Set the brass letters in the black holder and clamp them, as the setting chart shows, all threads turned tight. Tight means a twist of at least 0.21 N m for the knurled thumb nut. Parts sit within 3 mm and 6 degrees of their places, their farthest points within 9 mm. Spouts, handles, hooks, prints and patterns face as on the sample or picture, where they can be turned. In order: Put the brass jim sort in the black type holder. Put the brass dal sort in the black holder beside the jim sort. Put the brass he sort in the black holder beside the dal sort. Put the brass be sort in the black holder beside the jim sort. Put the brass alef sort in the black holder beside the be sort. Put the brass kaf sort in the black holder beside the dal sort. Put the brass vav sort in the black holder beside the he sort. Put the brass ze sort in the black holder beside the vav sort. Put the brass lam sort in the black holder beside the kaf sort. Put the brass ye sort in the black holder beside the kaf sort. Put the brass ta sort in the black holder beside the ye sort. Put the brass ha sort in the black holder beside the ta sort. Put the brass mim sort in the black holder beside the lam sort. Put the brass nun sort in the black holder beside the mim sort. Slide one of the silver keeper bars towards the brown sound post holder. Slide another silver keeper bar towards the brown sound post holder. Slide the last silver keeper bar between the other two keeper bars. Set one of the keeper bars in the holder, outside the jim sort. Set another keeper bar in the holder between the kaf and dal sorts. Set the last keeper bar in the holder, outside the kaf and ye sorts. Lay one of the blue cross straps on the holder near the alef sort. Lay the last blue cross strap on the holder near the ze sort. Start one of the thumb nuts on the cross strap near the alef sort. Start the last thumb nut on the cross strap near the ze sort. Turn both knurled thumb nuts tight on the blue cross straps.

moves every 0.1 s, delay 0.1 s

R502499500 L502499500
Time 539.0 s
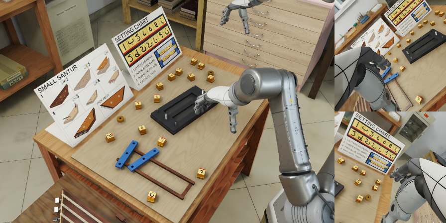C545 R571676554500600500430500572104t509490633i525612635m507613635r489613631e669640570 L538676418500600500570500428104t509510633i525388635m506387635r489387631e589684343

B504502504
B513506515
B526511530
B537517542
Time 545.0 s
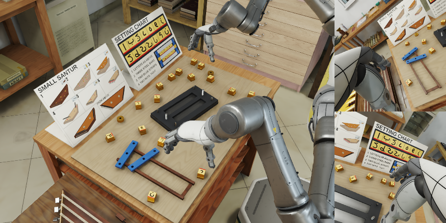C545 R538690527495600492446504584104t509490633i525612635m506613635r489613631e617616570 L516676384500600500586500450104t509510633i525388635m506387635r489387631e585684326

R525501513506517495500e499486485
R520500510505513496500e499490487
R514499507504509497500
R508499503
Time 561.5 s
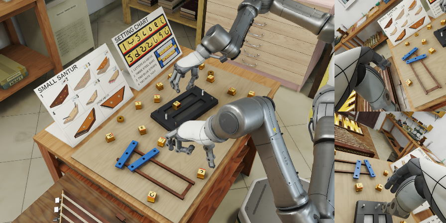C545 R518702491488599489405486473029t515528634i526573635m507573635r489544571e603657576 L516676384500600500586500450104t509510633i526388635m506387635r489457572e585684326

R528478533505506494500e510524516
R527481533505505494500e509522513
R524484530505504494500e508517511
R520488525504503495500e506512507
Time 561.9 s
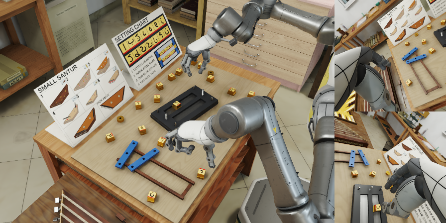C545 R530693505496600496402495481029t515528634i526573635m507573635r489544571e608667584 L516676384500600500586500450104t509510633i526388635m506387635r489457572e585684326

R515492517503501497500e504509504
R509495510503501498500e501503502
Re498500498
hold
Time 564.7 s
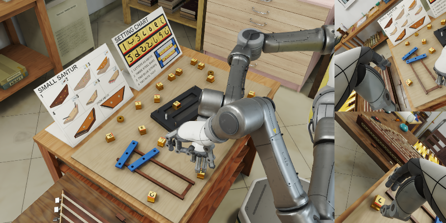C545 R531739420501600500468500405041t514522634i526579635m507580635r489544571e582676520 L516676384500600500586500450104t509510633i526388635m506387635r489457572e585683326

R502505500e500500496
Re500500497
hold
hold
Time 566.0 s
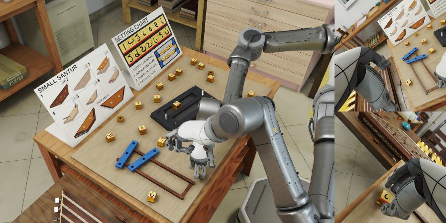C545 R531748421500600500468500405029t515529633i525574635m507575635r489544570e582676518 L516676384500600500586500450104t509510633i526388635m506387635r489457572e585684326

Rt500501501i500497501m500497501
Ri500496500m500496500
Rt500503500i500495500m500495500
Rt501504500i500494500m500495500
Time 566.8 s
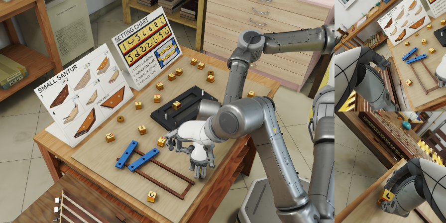C545 R531749421500600500468500405022t515531634i526569635m507569635r489544570e582676518 L516676384500600500586500450104t509510633i526388635m506387635r489457572e585684326

Rt502521493i498489497m499490496r500500497
R502495500t502522493i498488497m500489496r500500497
R502490501t502521493r500500497
R501480503500501500500t502522493i499488496r500500497
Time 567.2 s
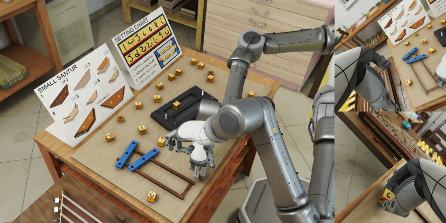C545 R531748421500600500468500405020t516532634i525569636m507569635r489544566e582675518 L516676384500600500586500450104t509510633i526388635m506387635r489457572e585684326

R501469505500503500500t502522493m499490496r500501497e499471502 Le500501500
R499464513500509500500t502522493r500501497e500457507
R497466525500516500500t502522493r500501497e502466521
R495476538500523500500t502522493e504479533
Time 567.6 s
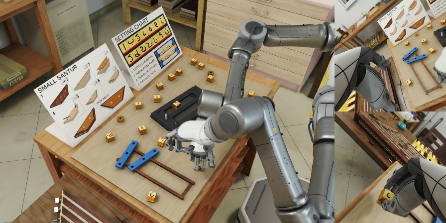C545 R530736425500600500459500409020t516532634i526569635m507569635r489545563e583661524 L516676384500600500586500450104t509510633i526388635m506387635r489457572e585684326

R493488549500530500500t501522493r500501498e506488539
R493496555500534500500t501522493r499502499e507500541
R493499557500536499500t501522493e507507537
R492499556500537499500t501522493e508507533
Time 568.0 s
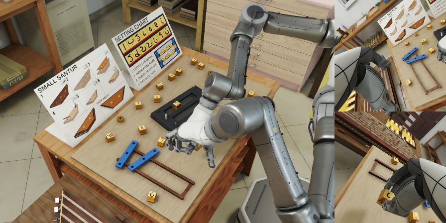C545 R527731446500600500423500436020t516532634i526569635m507569635r489546560e586659542 L516676384500600500586500450104t509510633i526388635m506387635r489457572e585684326

R492499557500537500500t501522493e508505528
R492499557501536500500t501522493e507501521
R491499557501536499500t501522493e506499516
R491500557501537499500t501522493e505501513
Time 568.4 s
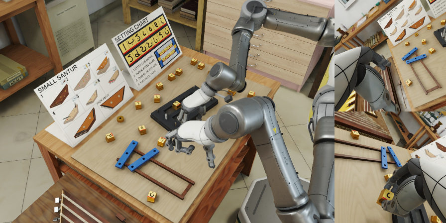C545 R522731471500600499401500485020t516532634i526569635m507569635r488547560e590660554 L516676384500600500586500450104t509510633i526388635m506387635r489457572e585684326

R491500558501537500500t501522493e505501512
R492499558501537500500t501522493e504500509
R492499557501537499500t501522493e503499506
R493499552501533499500t501522493e502501504
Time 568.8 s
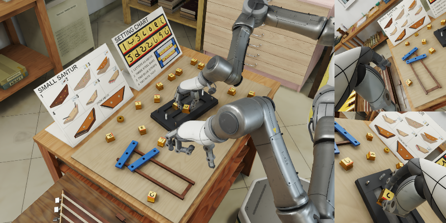C545 R518731499500600499411500545020t516532634i526569635m507569635r488547560e592661560 L516676384500600500586500450104t509510633i526388635m506387635r489457572e585684326

R494500545501529499500t501522493e500504501
R496504534501522499500t501522493e499506499
R498511521501514500500t501522493e498508497
R500514510501507500500t501522493e497508495
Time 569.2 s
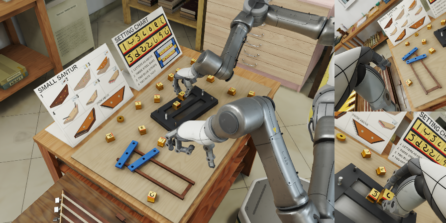C545 R515733513500600499429500571020t516532634i526569635m507569635r488547560e593663561 L516676384500600500586500450104t509510633i526388635m506387635r489457572e585684326

R500511503t501522493
R501506500t501522493
Rt501522493
Rt501522493
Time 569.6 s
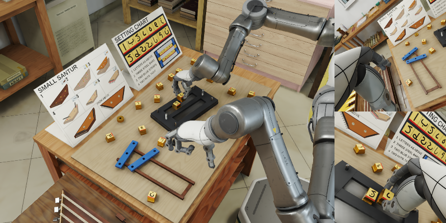C545 R515737515500600500432500573020t516532634i526569635m507569635r488547560e592665560 L516676384500600500586500450104t509510633i526388635m506387635r489457572e585684326

Rt500522493
Rt500522493
R501499500t500522492
R501501500500501500500t500522492
R501503500500502500500t500522493
R501504500t500522493
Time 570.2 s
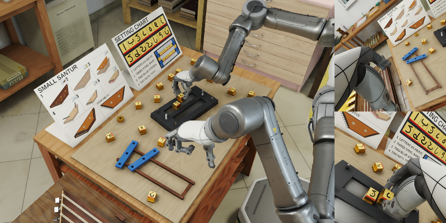C545 R515738515500600500433500574020t516532634i526569635m507569635r488547560e592665560 L516676384500600500586500450104t509510633i526388635m506387635r489457572e585684326

R501504500t500522493
R501504499t500522493
R501504499t500522493
R501504499t500522492
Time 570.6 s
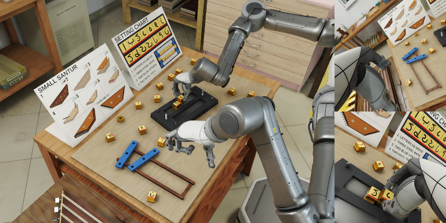C545 R515741514500600500433500574020t516532634i526568635m507569635r488547560e591667559 L516676384500600500586500450104t509510633i526388635m506387635r489457572e585684326

R501504500t500522492
R501504500t500522493
R501503500t500522493
R502503500t500522493
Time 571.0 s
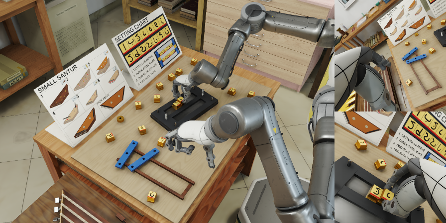C545 R515743514500600500433500574020t516532634i526569635m507569635r488547560e591669559 L516676384500600500586500450104t509510633i526388635m506387635r489457572e585684326

R502504501t500522493
R502504501t500522493
R501503500t500522493
Rt500522493
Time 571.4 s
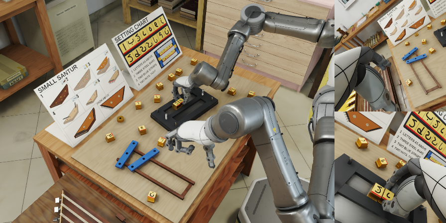C545 R515745514500600500433500574020t516532634i526568635m507569635r488547560e591670559 L516676384500600500586500450104t509510633i526388635m506387635r489457572e585684326

Rt500522493
R502499501t500522493
Rt499522493
Rt499512496i499494498m500495498
Rt500501500i500499500m500499500
R501498500t500499500i500501500m500501500
R501497500
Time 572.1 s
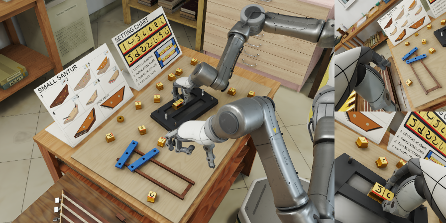C545 R515745514500600500433500574023t515530634i526569635m507569635r488547560e591670559 L516676384500600500586500450104t509510633i526388635m506387635r489457572e585684326

R502494500t500500499i500501500m500501500
R502488501i500501500m500501500
R501481502500499500500t500498500i500503500m500503500
R500474504500497500500t499494501i500506500m500506500r500499503e502482503
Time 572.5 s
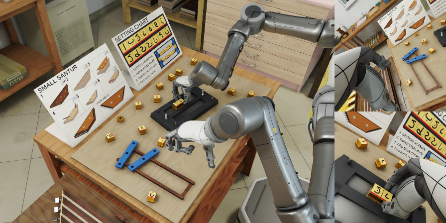C545 R515742514500600500433500574025t515530633i526571635m507571635r488547560e592668560 L516676384500600500586500450104t509510633i526388635m506387635r489457572e585684326

R499474510500491500500t499493501i500508500m500507500r501497506
R498482520500483500500r501497507
R496491529500475500500m500503500r500498507
R495497537500469500500
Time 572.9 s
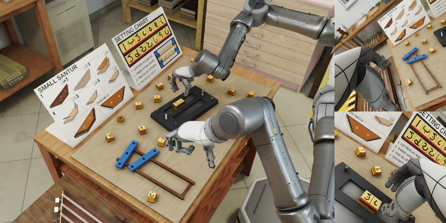C545 R513733520500600500420500561039t514523634i526579635m507578635r489544567e597662569 L516676384500600500586500450104t509510633i526388635m506387635r489457572e585684326

R494499541499466500500r500500503e528500539
R494500543499464500500e528496534
R494499542499463500500
R494499542499463500500
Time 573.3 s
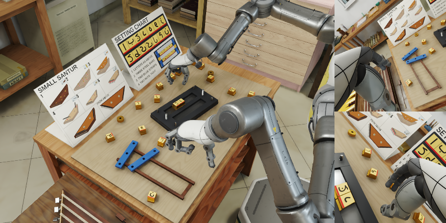C545 R510734538501600501401501513040t514523634i526579635m507579635r489543571e609660584 L516676384500600500586500450104t509510633i526388635m506387635r489457572e585684326

R493498542499465501500
R493498539499469501500
R493498535500472501500
R494501532500472501500e494532498
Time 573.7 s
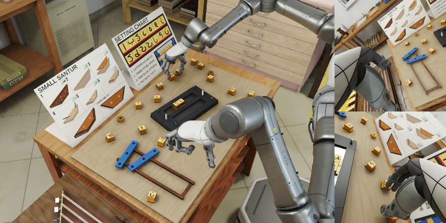C545 R507733556501600501408501460040t514523634i526579635m507579635r489543571e612661587 L516676384500600500586500450104t509510633i526388635m506387635r489457572e585684326

R496504530500473500500e489539492
R499512523500480500500e488530488
R500517512500488500500
R501515505500494500500
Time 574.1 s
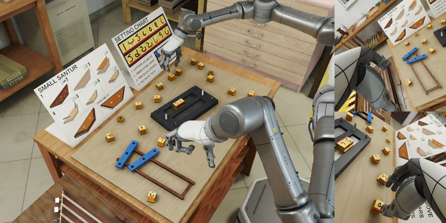C545 R505737566500600500423500436040t514523634i526579635m507579635r489543571e608673584 L516676384500600500586500450104t509510633i526388635m506387635r489457572e585684326

R502511501
R502504501501500501500
hold
hold
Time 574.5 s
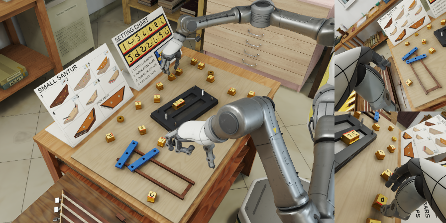C545 R505741566500600500426500433040t514523634i526579635m507579635r489543571e608675584 L516676384500600500586500450104t509510633i526388635m506387635r489457572e585684326

R501499500
R501500500t500503500i500499500m500499500
R501504500
R501510501t501510498i499495499m500496499r500500499
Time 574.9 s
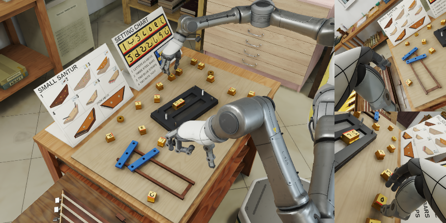C545 R505741566500600500426500433038t514524634i526579635m507579635r489543571e608676583 L516676384500600500586500450104t509510633i526388635m506387635r489457572e585684326

R501514501t500501500i500498500m500498500r500500501
R502515500500499500500t500505499i500498500m500498500r500500499
R502511500t500498501i500501501m500500501r500500501
R501508500500500500500t500502500i500497500m500497500
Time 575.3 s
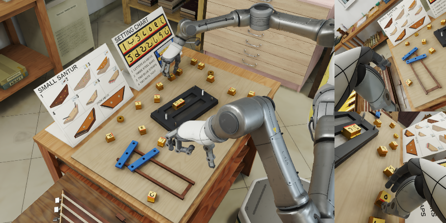C545 R505748567500600500426500433030t515529634i526576635m507576635r489543571e607680582 L516676384500600500586500450104t509510633i526388635m506387635r489457572e585684326

Rt500503500i500495500m500495500
Rt501504500i500494500m500495500
R502499500t500499500i500495500m500495500
Ri500495500m500495500
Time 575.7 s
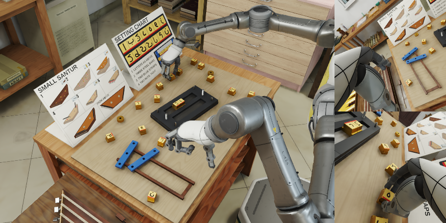C545 R504749567500600500426500433024t515531634i526571636m507571635r489543571e607681581 L516676384500600500586500450104t509510633i526388635m506387635r489457572e585684326

Rt500504499i500498499m500498499
Rt501515496i499496498m500497498r500500497
Rt503524493i499493497m500494497
R502498500t502523492i499490497m500491496r500500497
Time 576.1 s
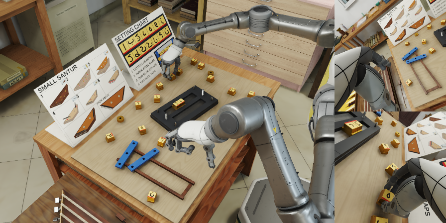C545 R505749567500600500426500433022t516532634i526570635m507570635r489543570e607681581 L516676384500600500586500450104t509510633i526388635m506387635r489457572e585684326

R502493500t502521493r500500497
R502487500t502520493i498489497m499490496r500500497
R502475498500502500500t502520494r500500497
R503465495500505500500t502520494r500501497e504475507
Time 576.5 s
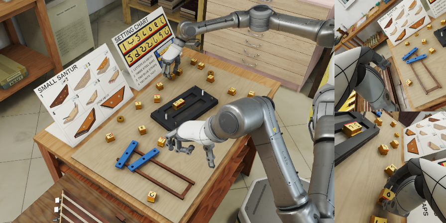C545 R505746566500600500426500433020t516533633i526570635m507570635r489543566e608678583 L516676384500600500586500450104t509510633i526388635m506387635r489457572e585684326

R505462487500513500500t502520494r500501497
R509469479500520500500t502520493r500501497
R511480473500525500500t502520493r500501497
R512492471500528500500t502520493
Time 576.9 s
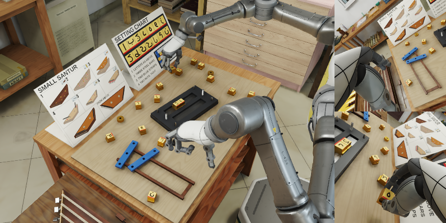C545 R507732560500600501413501451020t516533634i525570635m507570635r489545562e613662588 L516676384500600500586500450104t509510633i526388635m506387635r489457572e585684326

R512498468499530500500t501520493r500501499e503489501
R513500464499533500500t501520493r500501499e498507499
R513500463499535501500t501520493e491510493
R512497462499536501500t501520493
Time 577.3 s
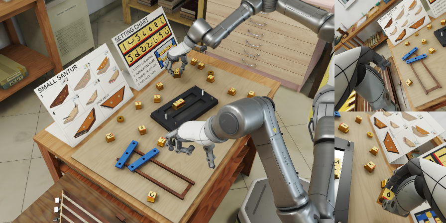C545 R512732545501600501400501496020t516533634i525570635m507570635r489546560e613660588 L516676384500600500586500450104t509510633i526388635m506387635r489457572e585684326

R513497462500537501500t501520493
R513498462500537500500t501520493
R512499464500534500500t501520493e471502465
R511500468500531500500t501520493e471500461
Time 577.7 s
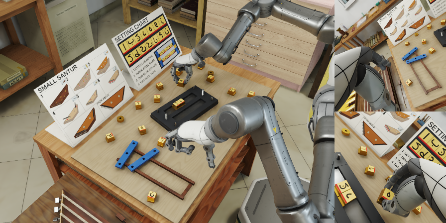C545 R517731527500600499415500553020t516533634i525570635m507570635r489546560e602662576 L516676384500600500586500450104t509510633i526388635m506387635r489457572e585684326

R509503475501525499500t501520493
R507509484500516499500t501520493
R504513492500508499500t501520493
R502512498t501520493
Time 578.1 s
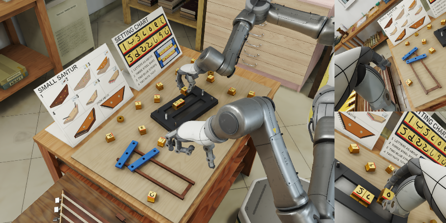C545 R520735519500600499431500573020t516533634i525570635m507570635r489546560e596665567 L516676384500600500586500450104t509510633i526388635m506387635r489457572e585684326

R502507500t501520493
R502502500500500500500t501520493
Rt501520493
Rt501520493
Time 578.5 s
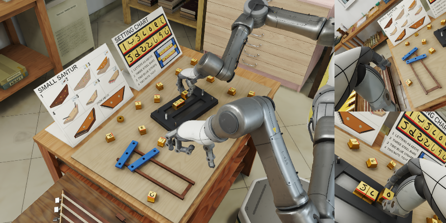C545 R520738519500600500432500573020t516533634i525570635m507570635r489546560e595666566 L516676384500600500586500450104t509510633i526388635m506387635r489457572e585684326

Rt500520493
R501499501t500520493
R501501500t500520493
R502502499t500520493
R502503500t500520493
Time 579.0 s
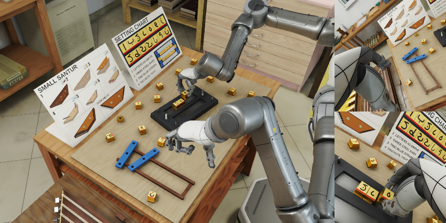C545 R520738519500600500432500573020t516533634i525570635m507570635r489546560e595667566 L516676384500600500586500450104t509510633i526388635m506387635r489457572e585684326

R501504500t500520493
R501505500t500520493
R501504500t500520493
R501504500t500520493
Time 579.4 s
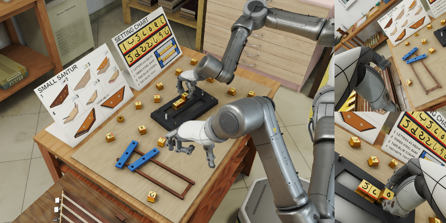C545 R520741519500600500432500573020t516533634i525570635m507570635r489546560e595668566 L516676384500600500586500450104t509510633i526388635m506387635r489457572e585684326

R501504499t500520493
R501504500t500520493
R501503500t500520493
R502504500t500520493
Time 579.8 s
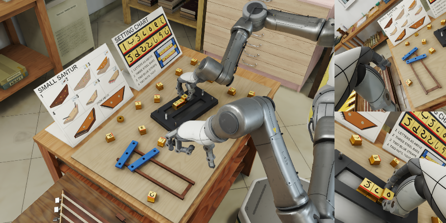C545 R519743518500600500432500573020t516533634i525570635m507570635r489546560e595670565 L516676384500600500586500450104t509510633i526388635m506387635r489457572e585684326

R502504500t500520493
R502504501t500520493
R502503501t500520493
Rt499520493
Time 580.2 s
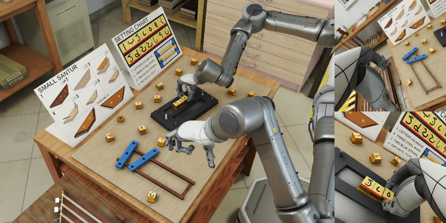C545 R520745518500600500432500573020t516533634i525570635m507570635r489546560e595672565 L516676384500600500586500450104t509510633i526388635m506387635r489457572e585684326

Rt499520493
Rt499520493
Rt499520493
R501499500t499512497i499493498m500494498
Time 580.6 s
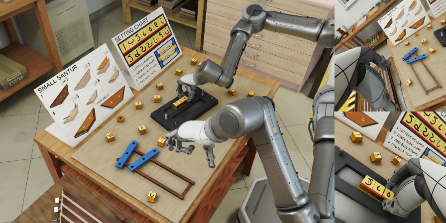C545 R520746518500600500432500573021t516533634i525570635m507570635r489546560e595672565 L516676384500600500586500450104t509510633i526388635m506387635r489457572e585684326

R501498500t500502500i500499500m500499500
Rt500499500i500501500m500501500
R501497500
R501494500i500501500m500501500
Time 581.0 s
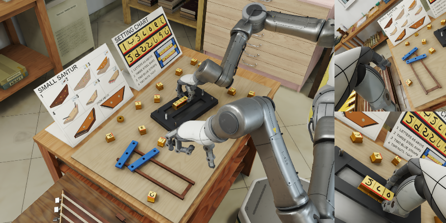C545 R520745518500600500432500573024t515531634i525571635m507571635r489546560e595671565 L516676384500600500586500450104t509510633i526388635m506387635r489457572e585684326

R502489501t500500499i500501500m500501500e499492500
R502483502500499501500t500499500i500502500m500502500e501486502
R501475505500496501500t499494500i500506500m500505500r500499502
R500474511500490500500t499492501i500507500m500507500r500499506
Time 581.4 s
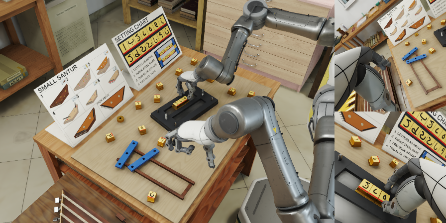C545 R519738519499600500430499572028t515529634i525574635m507574635r489546560e596666567 L516676384500600500586500450104t509510633i526388635m506387635r489457572e585684326

R499481523500480500500r500498508
R498490534500471500500t499496500r500498507
R498496541499464500500r500499505
R498499545499461500500e537496540
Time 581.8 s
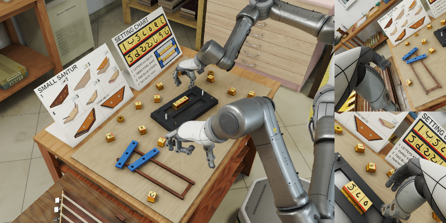C545 R518733534500600500405500532040t514523634i525579635m507579635r489543570e607662582 L516676384500600500586500450104t509510633i526388635m506387635r489457572e585684326

R498500546499459500500r500500502e534491532
R498500544499461500500
R497498538499467501500
R497498534500471501500e506482502
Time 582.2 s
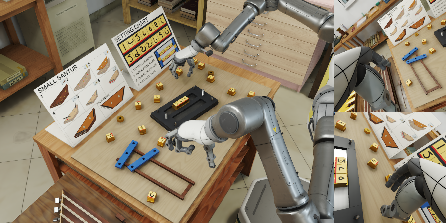C545 R517734552501600500402501478040t514523634i525579635m507579635r489543571e619658592 L516676384500600500586500450104t509510633i526388635m506387635r489457572e585684326

R498498532500473501500
R497497531500474501500e500515503
R498500530500473500500e497540504
R499501531500471500500e493550498 Le500499500
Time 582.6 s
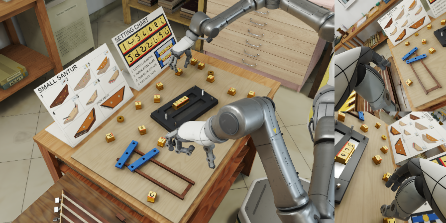C545 R515733563500600500416500446040t514523634i525579635m507579635r489543571e619662594 L516676384500600500586500450104t509510633i526388635m506387635r489457572e585684326

R499503534500469500500e483542487
R499507531500471500500e473528476
R500513521500479500500
R501517511501488499500
